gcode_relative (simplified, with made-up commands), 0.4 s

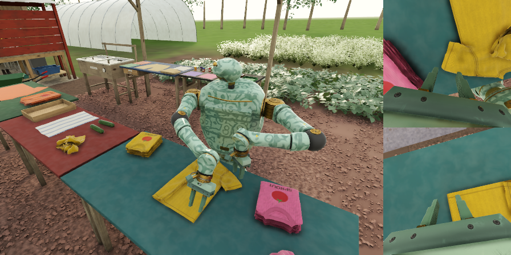R 664 16 84, 44 -10 -89, -21 -98 0, 40. L 406 137 98, 0 -1 -100, -70 -72 1, 43. Base. Camera 1204 252 786, -80 -37 -48, -41 91 -2

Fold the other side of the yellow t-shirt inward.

T1 G91 G1 X0.3 Y-1.4 Z-28.4
T2 G91 G1 X1.1 Y-1.3 Z-37.9
